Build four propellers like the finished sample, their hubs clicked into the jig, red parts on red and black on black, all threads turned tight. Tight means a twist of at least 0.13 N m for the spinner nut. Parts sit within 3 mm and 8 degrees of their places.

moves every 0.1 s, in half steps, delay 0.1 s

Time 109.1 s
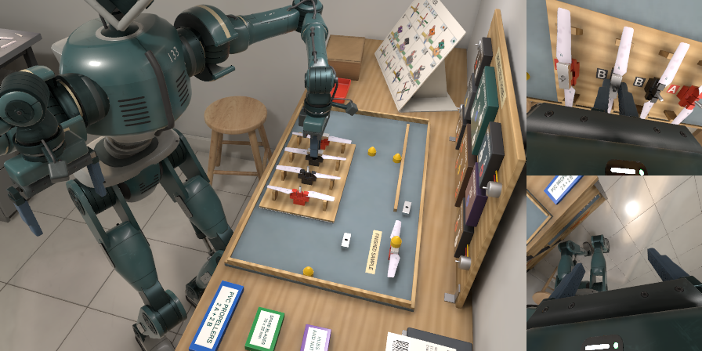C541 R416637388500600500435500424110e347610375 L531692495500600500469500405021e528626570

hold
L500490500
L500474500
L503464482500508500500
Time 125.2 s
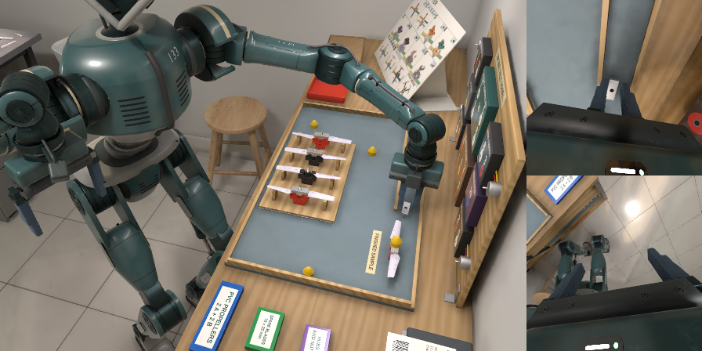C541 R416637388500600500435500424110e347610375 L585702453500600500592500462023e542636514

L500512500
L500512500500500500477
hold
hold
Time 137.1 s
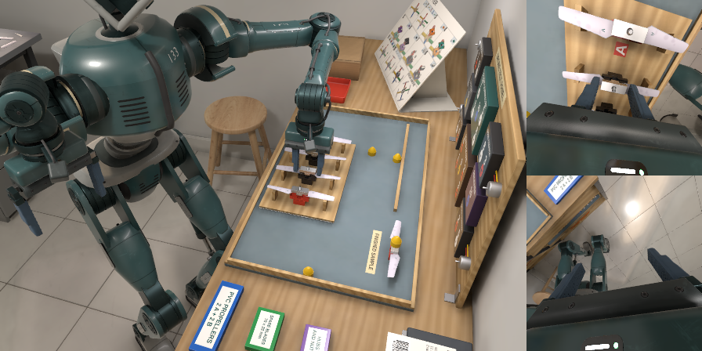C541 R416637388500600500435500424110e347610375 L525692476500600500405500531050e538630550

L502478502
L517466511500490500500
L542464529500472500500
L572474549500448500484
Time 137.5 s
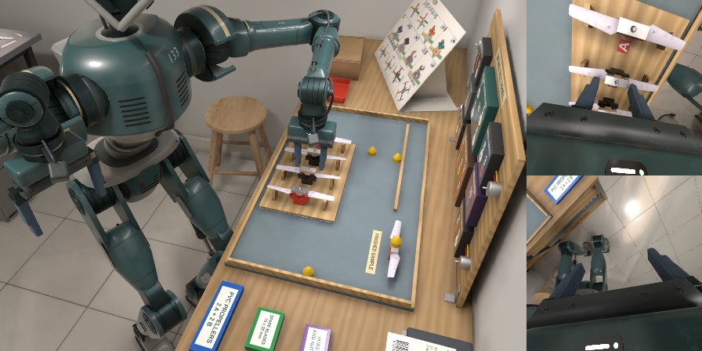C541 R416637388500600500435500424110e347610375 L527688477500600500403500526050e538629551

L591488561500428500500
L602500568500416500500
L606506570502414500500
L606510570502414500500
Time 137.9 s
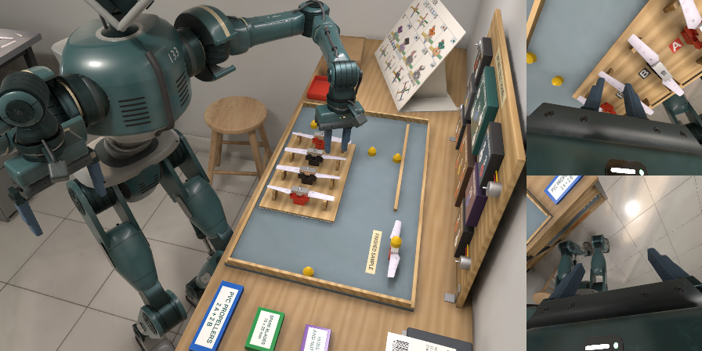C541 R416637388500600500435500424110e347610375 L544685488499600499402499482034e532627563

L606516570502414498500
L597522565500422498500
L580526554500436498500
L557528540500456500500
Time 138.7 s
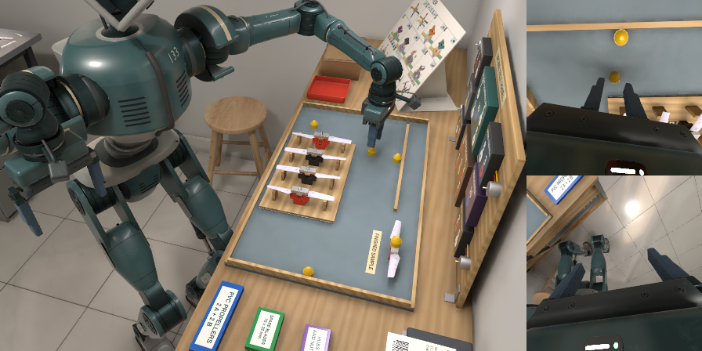C541 R416637388500600500435500424110e347610375 L574695509500600500446500416034e529627568

hold
hold
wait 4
L498518500500504500500
L498538500500508500500e506496496
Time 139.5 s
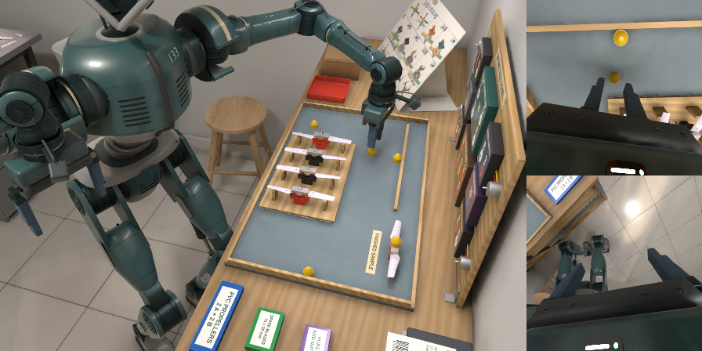C541 R416637388500600500435500424110e347610375 L574695508500600500446500416034e529627568

L498548500e504500494
L500540498500504498500
L498526500
hold
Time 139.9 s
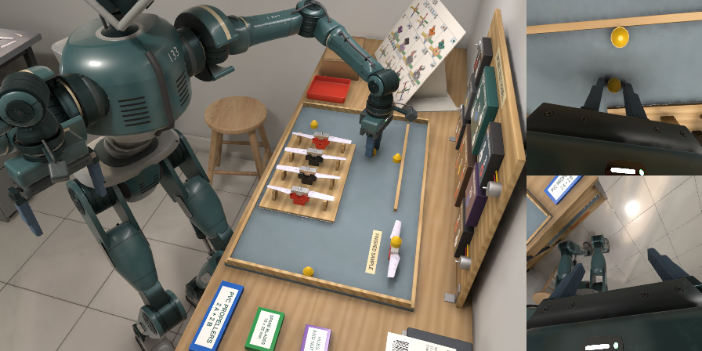C541 R416637388500600500435500424110e347610375 L573704508500600500442500419034e530628567

hold
L500500500500500500466
hold
hold
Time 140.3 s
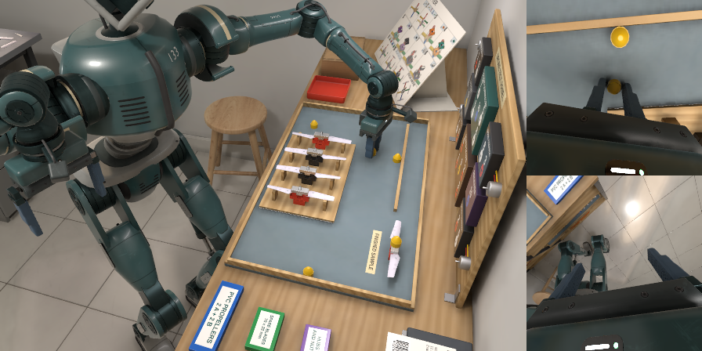C541 R416637388500600500435500424110e347610375 L573704509501600500442500419030e530628567

hold
hold
hold
L498480498500498500500
L494460494500490500500
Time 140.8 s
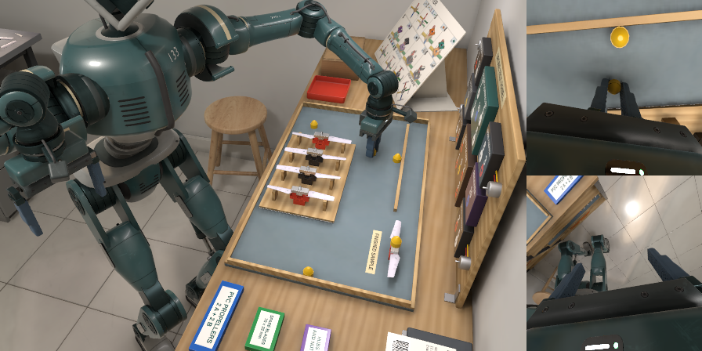C541 R416637388500600500435500424110e347610375 L573704509501600500442500419022e530628567

L472436480500466500500
L445426466500438502500
L422430450502418500500
L409446441502408500500
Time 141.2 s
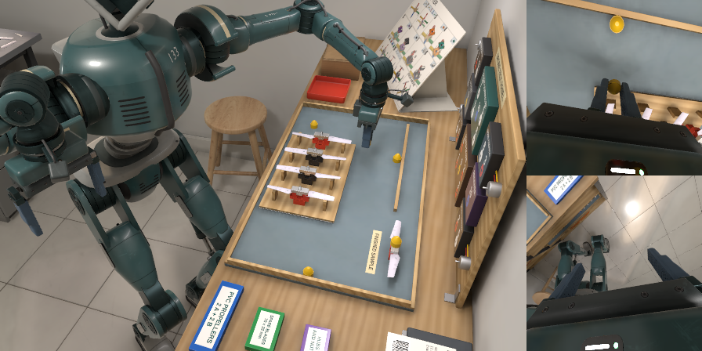C541 R416637388500600500435500424110e347610375 L566690503501600500470500405022e529626569

L403462433500406502500
L400472431500406502500
L398478432500406500500
L398484432500406500500e530500448
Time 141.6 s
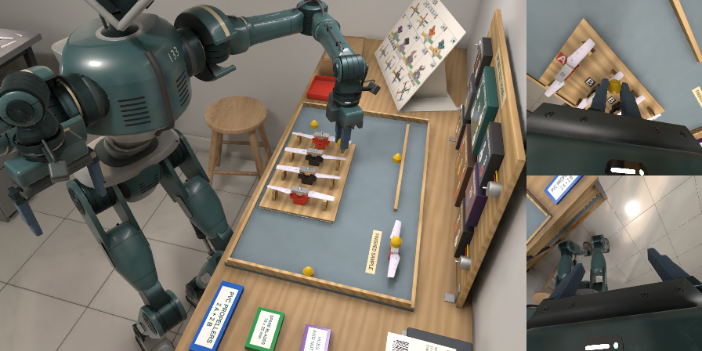C541 R416637388500600500435500424110e347610375 L545682489500600500535500406022e531626565

L407492437500418500500e530502446
L420502446500436500500e528502442
L445516464500460502500e517510461
L473524482498480502500e506512479
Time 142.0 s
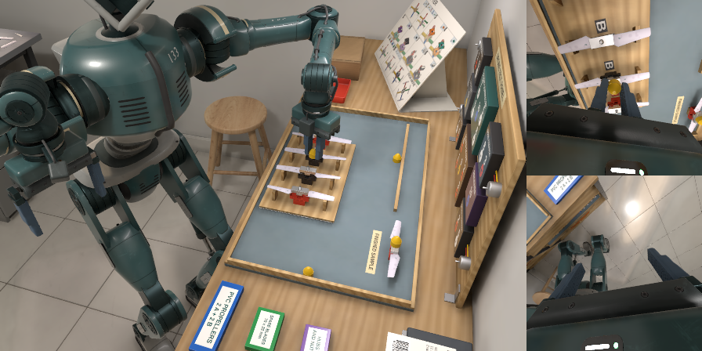C541 R416637388500600500435500424110e347610375 L528681478501600500575500434022e537626553

L492520495e501504492
L498510498e500504498
Le500500498
hold
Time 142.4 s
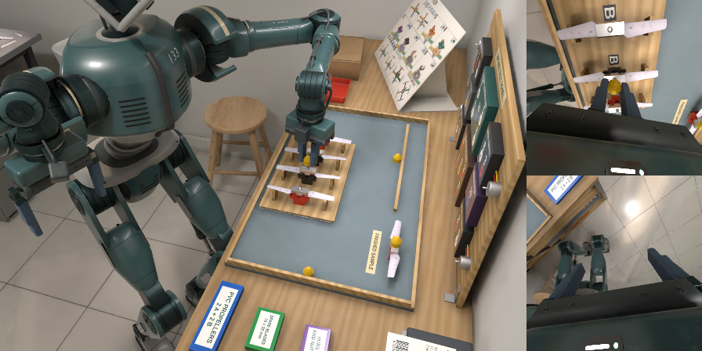C541 R416637388500600500435500424110e347610375 L525684476499600499581500441022e538628551

hold
L502506502
L504514502
L502518502
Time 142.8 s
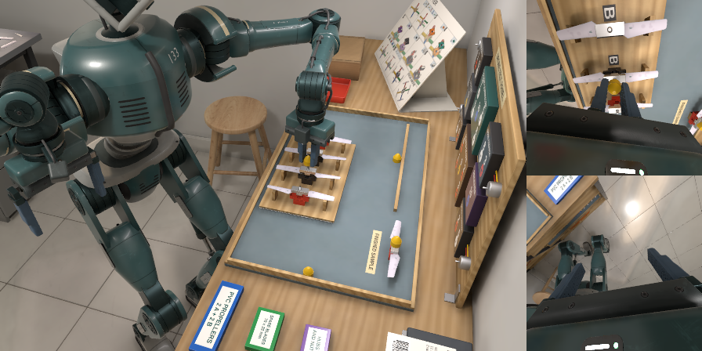C541 R416637388500600500435500424110e347610375 L525685476499600500581500441022e538628551

L500518500
L500516500
L500512500500508500500
L500506500500548500500
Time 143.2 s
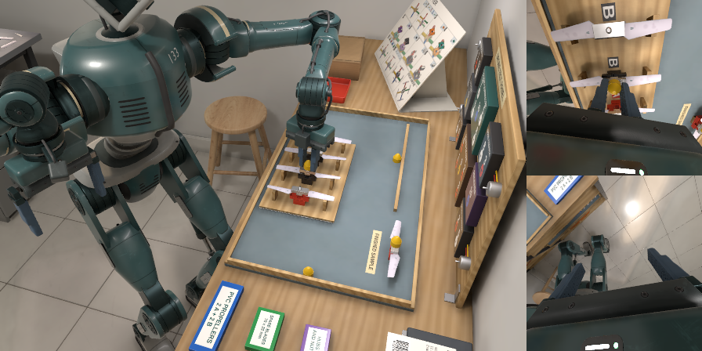C541 R416637388500600500435500424110e347610375 L525689476499600499581500441022e538629551

L500506500500592500500
L500506500500618500500
L500506500500624500500
L500506500500624502500e500496502
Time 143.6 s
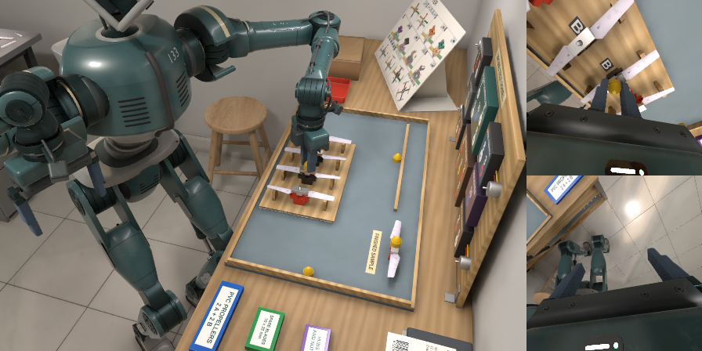C541 R416637388500600500435500424110e347610375 L525689476500600499539499408022e538629551

L500506502500622502500
L500506502500622500500
L500506502500624500500
L500506502500624502500e502492498
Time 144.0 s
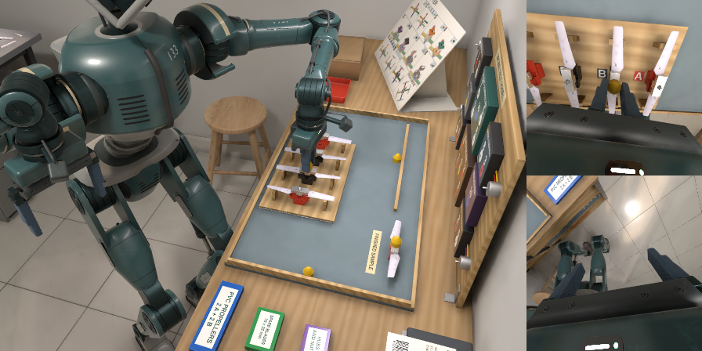C541 R416638388500600500435500424110e347609375 L525689476500600499445500417022e538629551

L500506502500624502500
L500506502500624500500
L500506502500624500500
L500506502500622502500
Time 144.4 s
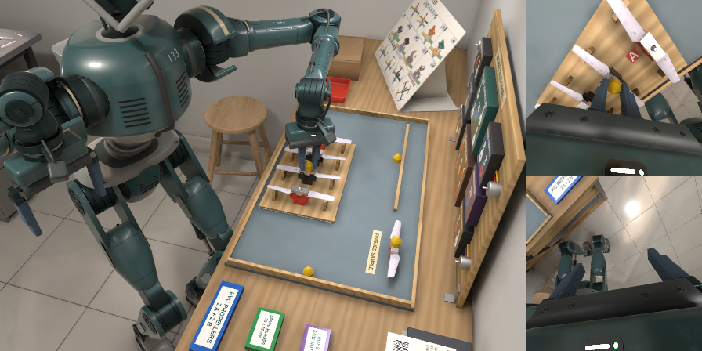C541 R416637388500600500435500424110e347610375 L525689476500600499401500490022e538628551

L500506502500622502500
L500506502500624500500e500496500
L500506502500624500500
L500506502500624502500
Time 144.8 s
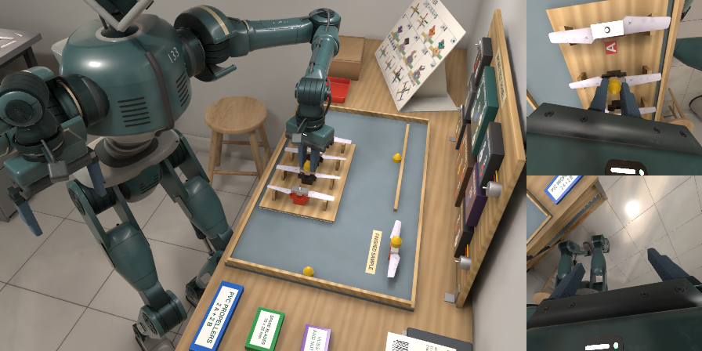C541 R416637388500600500435500424110e347610375 L525689476500600499428501570022e538628551

L502506502500624502500
L502506502500622500500e500498500
L502506502500622500500
L502506502500622500500
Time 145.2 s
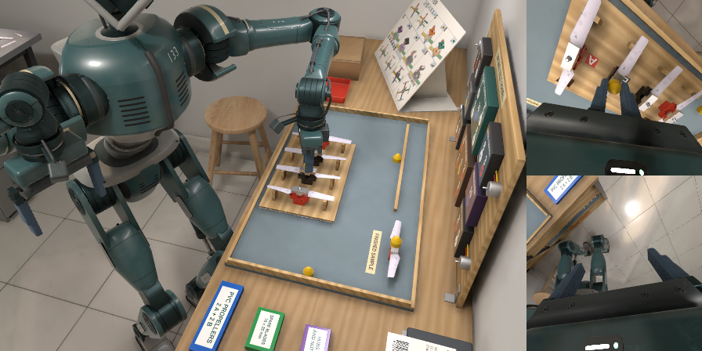C541 R416637388500600500435500424110e347610375 L525689476500600499507501600022e538627551

L502506500500624500500
L500506500500624500500e502492498
L500506500500624502500
L500506500500624502500
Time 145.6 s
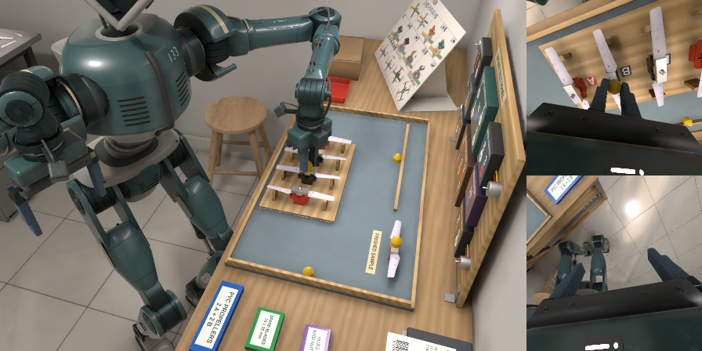C541 R416637388500600500435500424110e347610375 L525689476500600499581500558022e539627550

L500506500498616500500
L500506500498574500500
L500506500500530502500
hold
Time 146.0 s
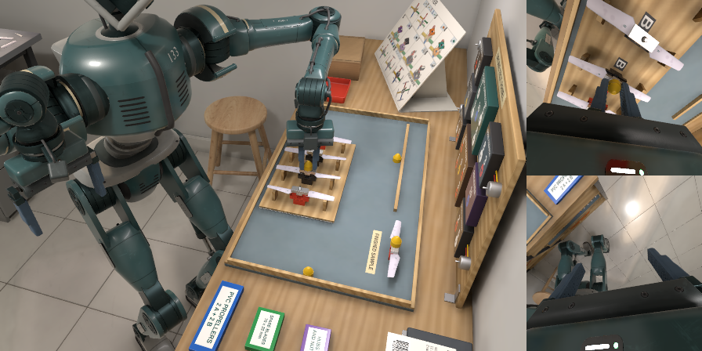C541 R416637388500600500435500424110e347610375 L525689476500600499600500497022e538626550

hold
L500506500500500500510
L500506500500500500508
hold
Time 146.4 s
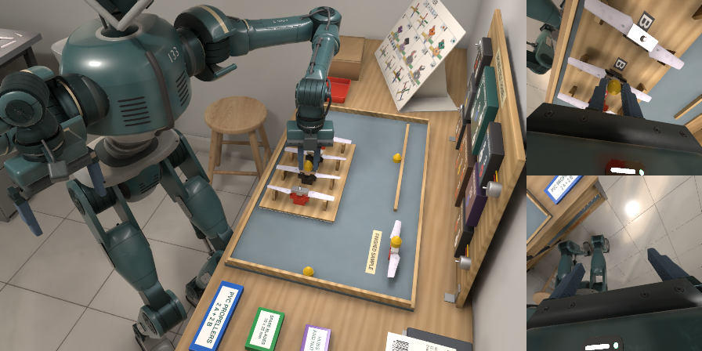C541 R416637388500600500435500424110e347610375 L525689476500600500600500496026e539626550

hold
L500498500500492502500
L500498500500452502500
L500498500500410500500
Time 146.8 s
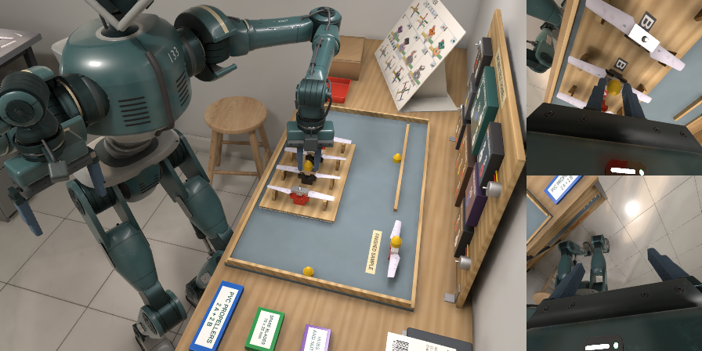C541 R416637388500600500435500424110e347610375 L525690476500600500600500498030e539627550

L500498502502388498500e500498502
L500498500502382500500
L500500498500382500500
L500500500500382500500
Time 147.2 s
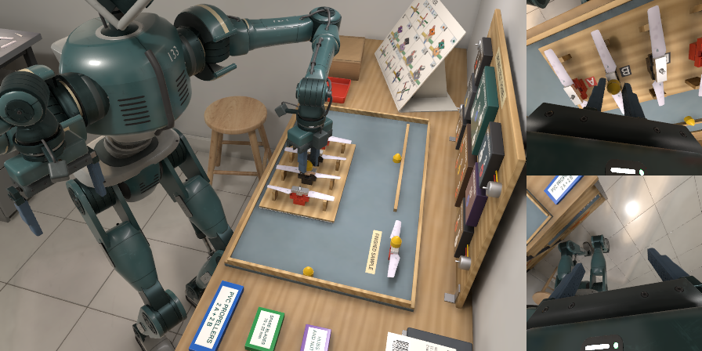C541 R416637388500600500435500424110e347609375 L525689476499600500569501573030e538627550

L500500500502382500500e502496500
L500500500502382500500
L502500500502382500500
L500500500500382500500
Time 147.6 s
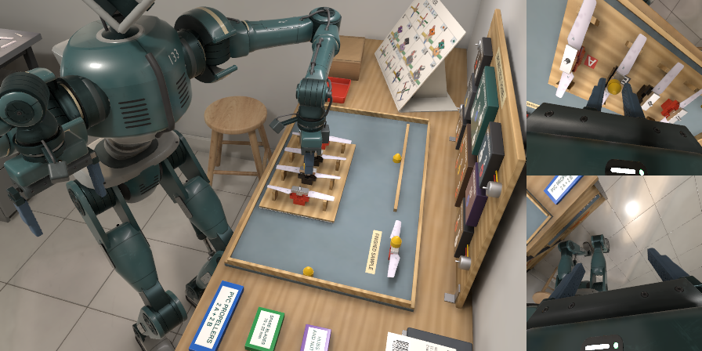C541 R416638388500600500435500424110e347611375 L525690476499600499502501600030e539627550

L500500500500380500500
L500500500502380500500
L500500500502382500500
L500500500502382500500e500498498
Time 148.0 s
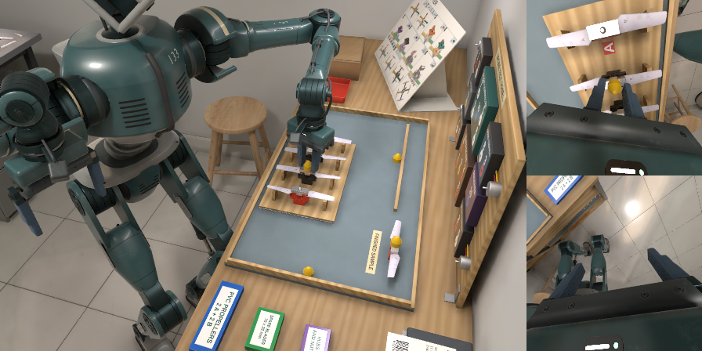C541 R416637388500600500435500424110e348610375 L525689476499600499426500567030e538628551

L500500500502382500500
L500500500500382500500
L500502502500382500500
L500500500500382500500e500496502
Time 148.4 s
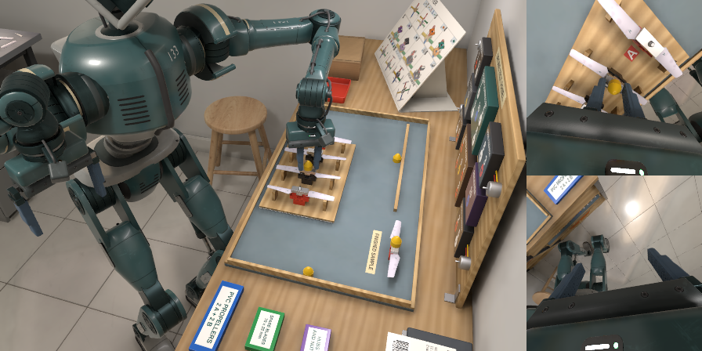C541 R416638388500600501435500424110e347609375 L525689476499600499402499478030e538628551

L500500500502382500500
L500500500502382500500
L500500500502382500500
L500500500500382500500
